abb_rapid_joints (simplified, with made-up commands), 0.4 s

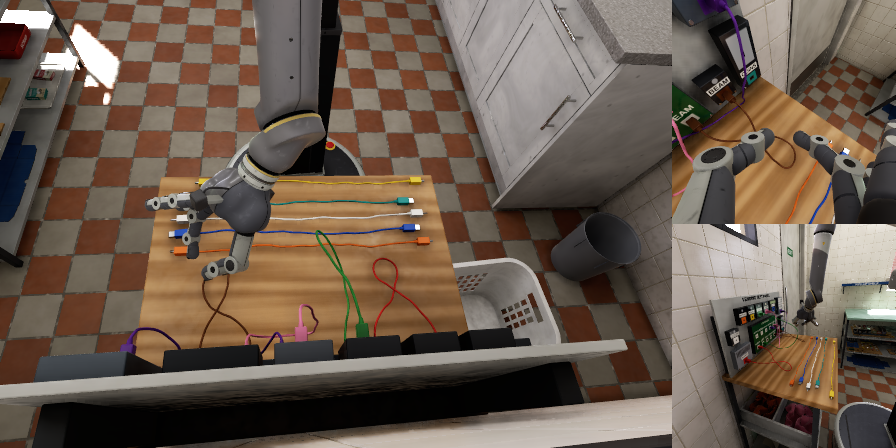R joints 13 57 2 117 63 -47 95, 585 -235 942, 38 -57 -73, -84 -54 -2, 25, tips 0 -25 176, 30 124 157, 0 23 178, -30 123 159. Torso joints 966. Camera 862 -120 1565, -45 17 -88, 16 98 11
MoveAbsJ [13.0,56.7,2.4,117.1,63.0,-47.0,95.3], v10, fine, tool0;
g_MoveTo 24.6;
Set_thumb [0.0,-25.1,176.2];
Set_index [30.3,124.5,157.2];
Set_middle [0.0,22.8,178.3];
Set_ring [-30.3,122.7,158.8];
Set_torso [965.9];

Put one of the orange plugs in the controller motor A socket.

MoveAbsJ [7.6,60.3,0.7,111.8,87.8,-47.7,92.3], v100, fine, tool0;
g_MoveTo 24.7;
Set_thumb [0.0,-24.9,176.2];
Set_middle [0.0,22.5,178.2];
Set_ring [-30.3,125.0,157.2];
